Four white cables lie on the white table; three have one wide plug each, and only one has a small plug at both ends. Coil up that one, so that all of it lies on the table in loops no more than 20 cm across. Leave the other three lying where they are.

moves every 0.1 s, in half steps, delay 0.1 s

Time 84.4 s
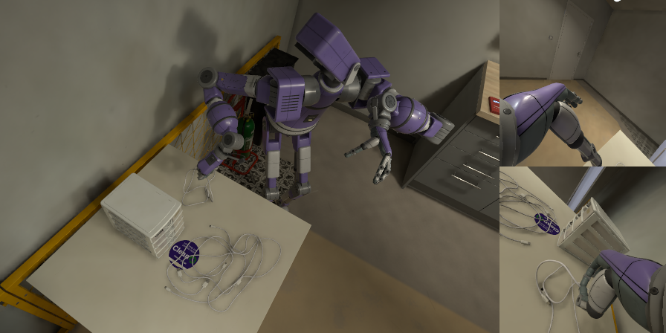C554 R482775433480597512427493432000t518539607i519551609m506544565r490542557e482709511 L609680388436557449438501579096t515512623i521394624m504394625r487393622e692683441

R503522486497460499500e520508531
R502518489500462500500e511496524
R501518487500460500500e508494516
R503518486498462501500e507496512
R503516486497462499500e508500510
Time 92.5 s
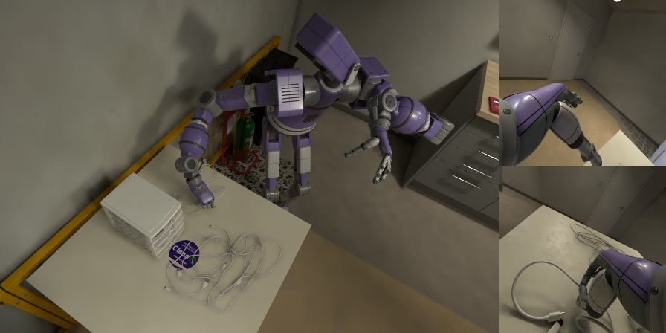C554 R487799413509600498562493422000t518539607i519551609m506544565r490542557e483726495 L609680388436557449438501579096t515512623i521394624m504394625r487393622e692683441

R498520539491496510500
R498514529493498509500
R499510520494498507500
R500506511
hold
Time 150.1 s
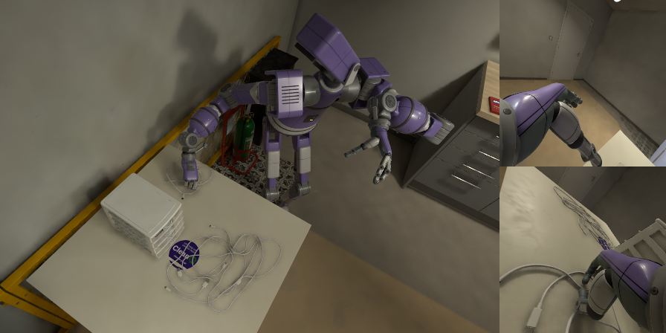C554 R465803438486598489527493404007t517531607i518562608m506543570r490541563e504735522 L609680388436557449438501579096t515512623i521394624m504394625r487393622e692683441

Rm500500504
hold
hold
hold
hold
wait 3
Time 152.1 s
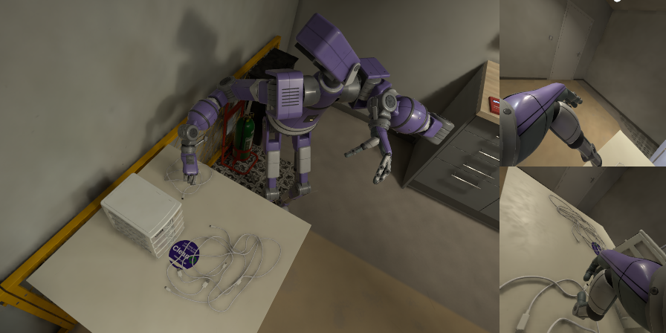C554 R465791438486598489527493404014t517527606i517567608m506544574r490540566e503730525 L609679388436557449438501579096t515512623i521394624m504394625r487393622e692683441

R500500500
R500496500t499497500i499503500
R501480502500506500500t499492501i499508500
R500458504500516500500t498488504i498513504
R500432504500524500500t497485511i498516512
R500412500499532498500t499485515i499517517
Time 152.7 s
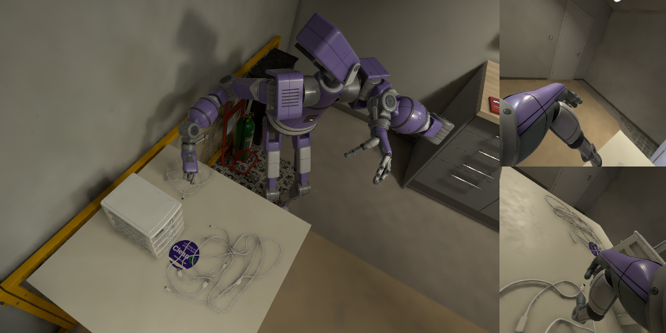C554 R465786439485598490522493403025t516520608i516575609m506544574r490540566e503728528 L608680388436557449438501579096t515512623i521394624m504394625r487393622e692683441

R500408496499540498500t501483513i500514512
R498408490499546498500t501482507i500512505e502486512
R499414486499552498500t501484501i501513499e497498499
R499416481499556498500e485502484
R498424477499550498500t499495499i500506499e475504473
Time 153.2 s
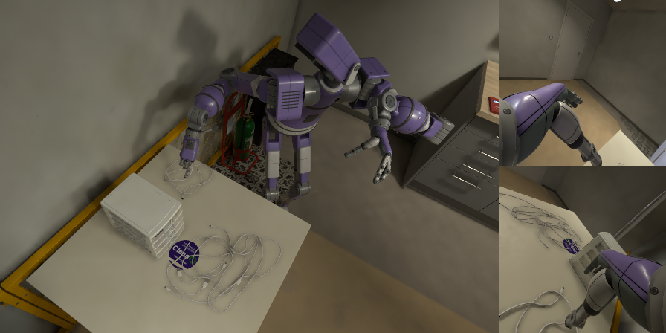C554 R465762438484599496484493402064t516493624i515600625m506544574r490540566e503722532 L609679388436557449438501579096t515512623i521394624m504394625r487393622e692683441

R497440480499542498500
R498454484499532498500
R499468487499522498500
R499484492500512500500
hold
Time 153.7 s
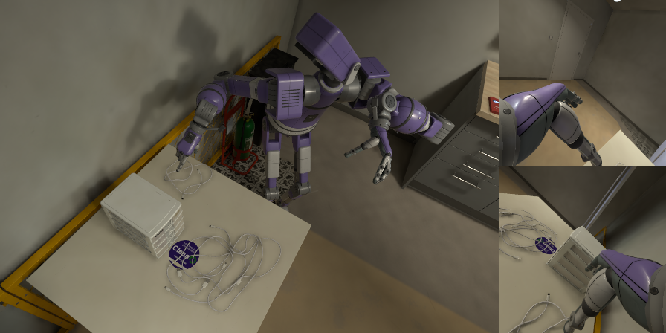C554 R464747433484599501450493414072t515488623i515606624m506544574r490540566e496722525 L609680388436557449438501579096t515512623i521394624m504394625r487393622e692683441

hold
hold
hold
hold
hold
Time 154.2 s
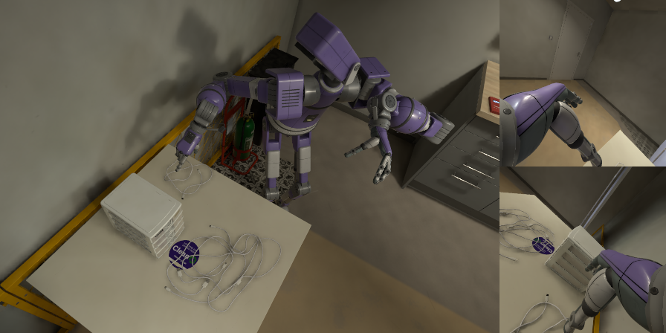C554 R464746433484599501449493414072t515488623i515606624m506544574r490540566e496722524 L609680388436557449438501579096t515512623i521394624m504394625r487393622e692683441

hold
hold
hold
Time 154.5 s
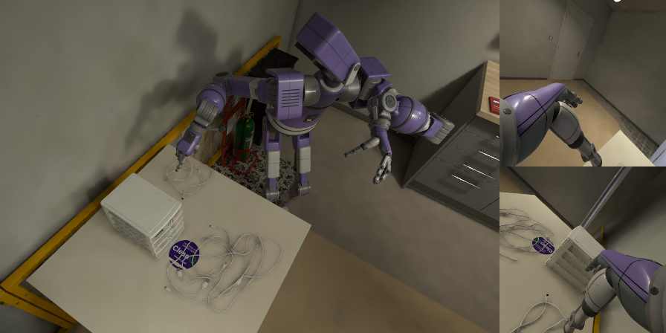C554 R464746433484599501449493414072t515488623i515606624m506544574r490540566e496722524 L609679388436557449438501579096t515512623i521394624m504394625r487393622e692683441

hold
hold
hold
hold
hold
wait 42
done
